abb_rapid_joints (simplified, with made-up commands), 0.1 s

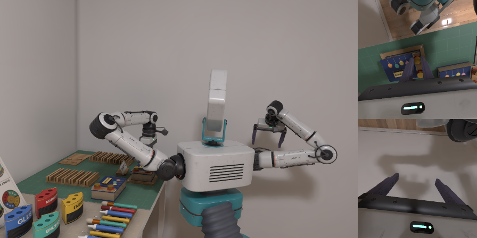R joints 73 135 5 135 -44 109 -120, 152 -391 207, 46 -32 -82, 58 81 1, 128. L joints -4 124 38 134 137 -87 111, 258 251 79, -1 0 -100, -83 56 0, 24. Torso joints 132. Base. Camera -951 613 561, 91 -39 -17, -38 -92 6
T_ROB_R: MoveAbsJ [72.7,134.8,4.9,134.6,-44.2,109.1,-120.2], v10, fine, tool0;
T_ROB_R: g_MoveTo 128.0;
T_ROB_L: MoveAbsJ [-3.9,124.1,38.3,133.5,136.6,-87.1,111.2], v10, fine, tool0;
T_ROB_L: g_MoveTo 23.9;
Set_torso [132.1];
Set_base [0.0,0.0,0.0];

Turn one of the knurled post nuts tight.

T_ROB_R: MoveAbsJ [72.6,134.8,5.0,134.6,-44.2,109.0,-120.1], v10, fine, tool0;
T_ROB_L: MoveAbsJ [-7.9,121.8,43.1,133.5,135.3,-89.4,88.1], v200, fine, tool0;
T_ROB_L: g_MoveTo 18.5;
Set_base [0.2,0.0,0.0];
